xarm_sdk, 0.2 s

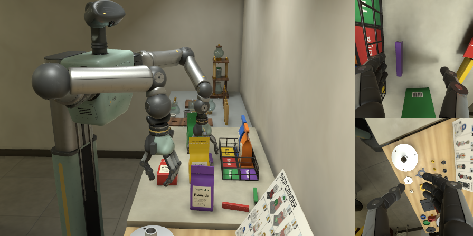R 450 -362 274, 0 0 -100, 100 1 0, 38, tips 0 -29 145, 23 27 146, 0 27 147, -23 27 146. L 398 337 63, 3 1 -100, -94 -34 -3, 119, tips 0 69 145, 23 -68 147, 0 -68 147, -23 -68 147. Base. Camera 843 -1321 821, -31 89 -32, 95 33 -1
right.set_servo_cartesian([449.9, -361.7, 273.8, -180.0, 0.0, 90.5])
right.set_gripper_position(255)
right.move_thumb(0.0, -28.6, 144.7)
right.move_index(23.0, 27.3, 146.1)
right.move_middle(0.0, 27.0, 146.5)
right.move_ring(-23.0, 26.8, 146.5)
left.set_servo_cartesian([397.6, 336.7, 62.8, -178.3, -0.1, -70.1])
left.set_gripper_position(803)
left.move_thumb(0.0, 69.1, 145.3)
left.move_index(23.0, -67.6, 146.6)
left.move_middle(0.0, -67.6, 146.7)
left.move_ring(-23.0, -67.6, 146.5)
base.move(0.0, 0.0, 0.0)

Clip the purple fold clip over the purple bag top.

right.set_servo_cartesian([450.1, -361.5, 273.8, -180.0, 0.0, 90.5])
right.move_thumb(0.0, -28.6, 144.8)
right.move_index(23.0, 27.4, 146.1)
right.move_middle(0.0, 27.2, 146.5)
right.move_ring(-23.0, 27.5, 146.4)
left.set_servo_cartesian([397.7, 336.6, 37.7, -178.3, -0.1, -70.4])
left.set_gripper_position(682)
left.move_thumb(0.0, 59.1, 145.3)
left.move_index(23.0, -57.6, 146.6)
left.move_middle(0.0, -57.6, 146.6)
left.move_ring(-23.0, -57.4, 146.5)
